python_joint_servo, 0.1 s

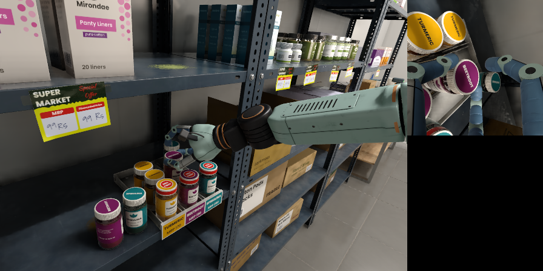R joints -7 -8 108 65 18 -15, 587 136 999, 77 39 -50, 61 -66 43, 45, tips 0 -33 147, 20 12 144, -29 19 147. Torso joints 19. Base. Camera 104 416 1295, 72 -57 -40, -59 -80 8
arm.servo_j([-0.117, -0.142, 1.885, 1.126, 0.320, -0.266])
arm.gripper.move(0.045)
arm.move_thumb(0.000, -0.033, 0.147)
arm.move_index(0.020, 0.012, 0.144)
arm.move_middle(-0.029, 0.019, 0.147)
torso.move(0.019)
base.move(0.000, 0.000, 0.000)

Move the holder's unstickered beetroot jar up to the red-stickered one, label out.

arm.servo_j([-0.114, -0.145, 1.891, 1.145, 0.327, -0.290])
arm.gripper.move(0.030)
arm.move_thumb(0.000, -0.025, 0.145)
arm.move_middle(-0.021, 0.009, 0.144)
